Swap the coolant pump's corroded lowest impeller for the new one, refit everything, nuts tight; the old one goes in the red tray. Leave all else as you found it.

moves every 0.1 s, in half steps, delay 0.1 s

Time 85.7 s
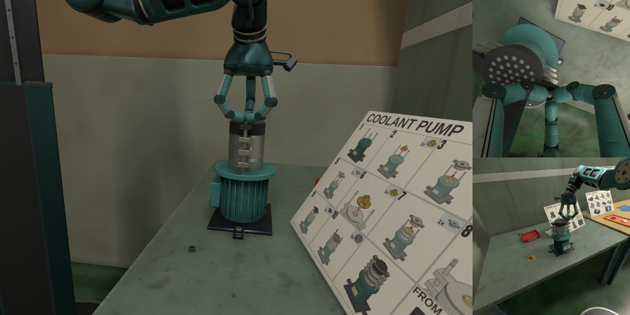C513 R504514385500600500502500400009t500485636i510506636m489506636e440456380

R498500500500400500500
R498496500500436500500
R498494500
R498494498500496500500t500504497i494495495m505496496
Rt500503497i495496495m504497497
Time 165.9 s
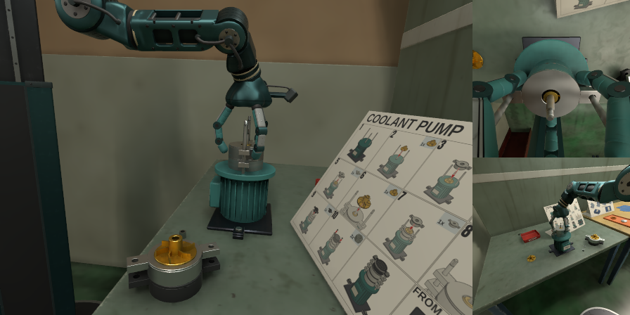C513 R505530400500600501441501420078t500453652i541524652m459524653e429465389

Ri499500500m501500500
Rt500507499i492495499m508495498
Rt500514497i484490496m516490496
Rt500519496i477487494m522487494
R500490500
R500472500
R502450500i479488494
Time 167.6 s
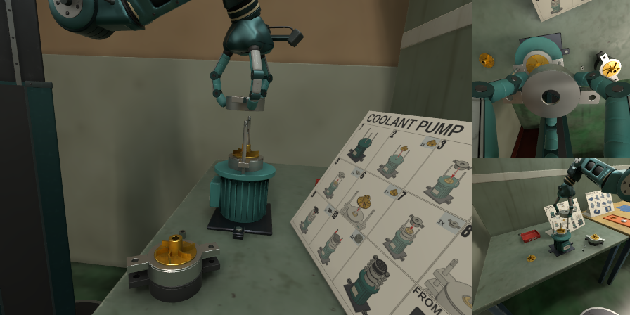C513 R502504386500600501424500435073t500455652i539522652m461522652e426467384

R463520387500554500500
R459540391498554500500
R458560401498550500500
R457576415498544500500
R456590425498540500500
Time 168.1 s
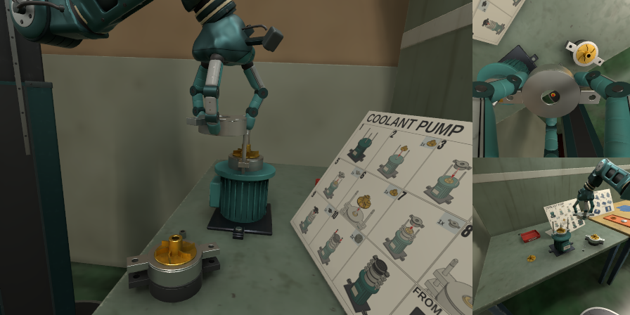C513 R491516359500600501403500476073t500455652i539522652m461522652e414472378

R457596433498538500500
R459598435498538500500
R461590441500534500500
R466580447500530500500
R477562462498520500500
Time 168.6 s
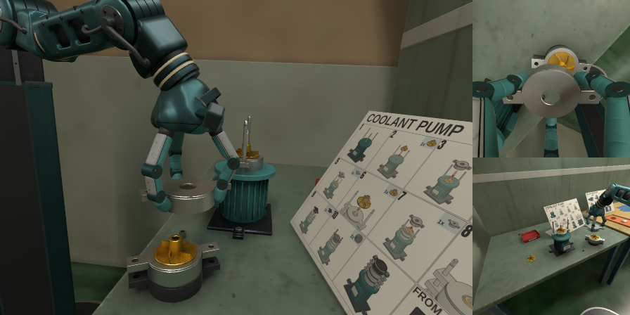C513 R481540342500600502400500508073t500455652i539522652m461522652e406475376

R488546481498510500500
R496526494498504498500
hold
hold
hold
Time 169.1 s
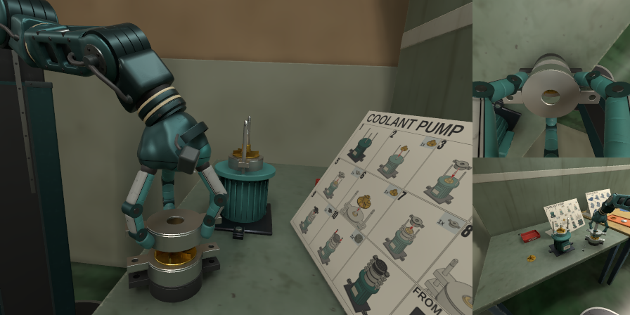C513 R479547340500600500401500513073t500455652i539522652m461522652e406475375

R500498500
R500500500
R500510502
R498520502
R498524502
R500522500
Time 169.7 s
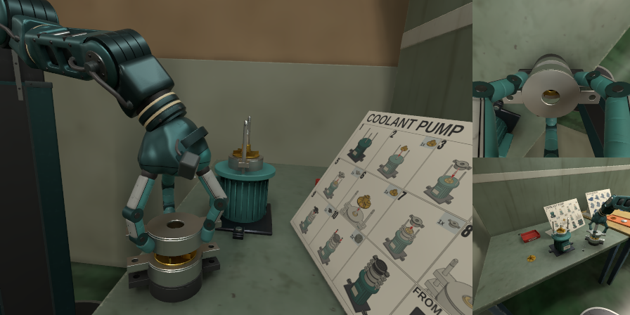C513 R479550340500600500401500513073t500455652i539522652m461522652e407475375

R500518500i479487494m521487494
R500516500i480487494m521487494
Ri480487494m520487494
Ri480487494m520487494
Ri480487494m520487494
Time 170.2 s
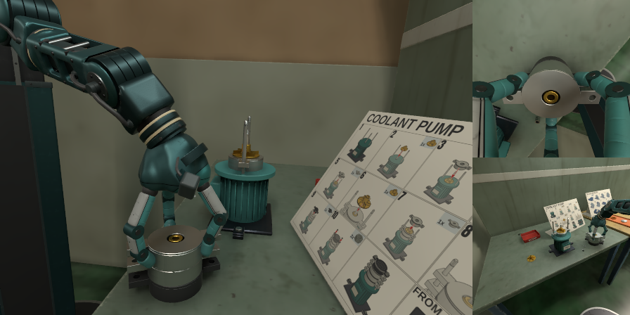C513 R479554340501600500401501513073t500455652i539522652m461522652e408474374

Ri480487494m520487494
R498502502t500513497i484490496m516490496
Rt500504499i495496499m505496499
Rt500499500i501500500m499500500
Rt500499500m499501500
R500502500t500499500i501501500m498501500
Rt500498500i502501500m498501500
Rt500495500i505503500m495503500
Rt500493500i506503500m495503500
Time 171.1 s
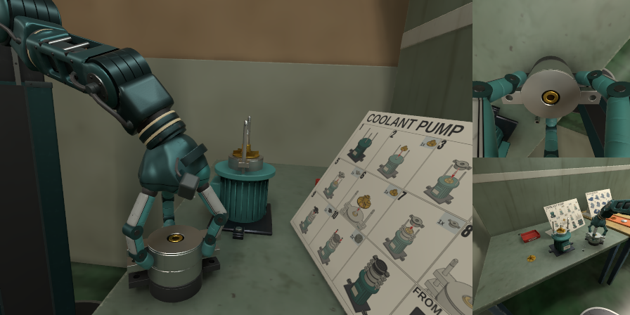C513 R479555340500600500401500513080t500451652i541524652m459524652e408474374

Rt500496500
Ri502501500
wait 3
R500498500
R500496500
R500486500
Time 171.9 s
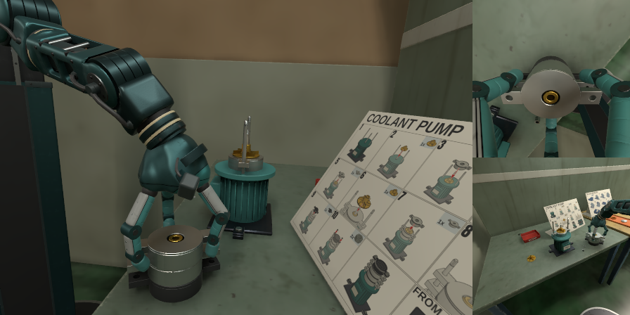C513 R479555340500600500401500513090t500446652i546527652m454526652e408474374

R500474500
R500460500500500502500
R498452502
R500454500
R500468500
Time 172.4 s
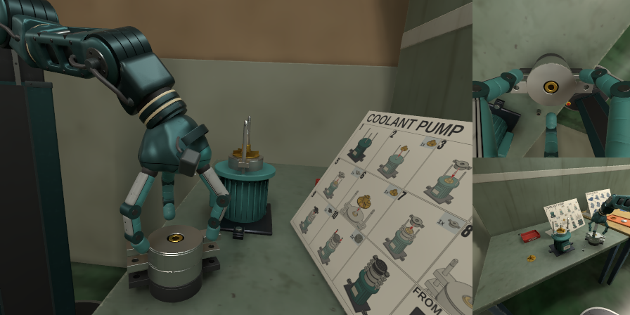C513 R479546340500600500401500513090t500446652i546527652m454526652e406475376

R500484500
hold
hold
hold
hold
R507486511500494500500t500503500i497498500m503498500
